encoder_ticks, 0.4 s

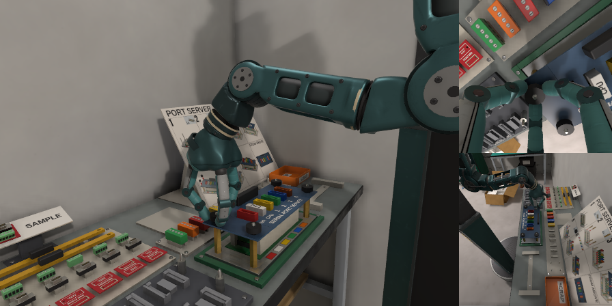R joints 57 -15 115 16 -64 156, 254 -215 90, -1 1 -100, -82 57 1, 23, tips 0 -21 151, 16 9 151, -17 10 152. Torso joints 813. Base. Camera 415 270 320, -35 -91 -22, -93 37 -3
2692,1882,3358,2225,1320,3819,23,0,-21,151,16,9,151,-17,10,152,813,0,0,2048

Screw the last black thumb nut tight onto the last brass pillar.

2762,1914,3330,2405,1183,3497,25,0,-22,151,17,10,151,-18,10,152,813,0,0,2048
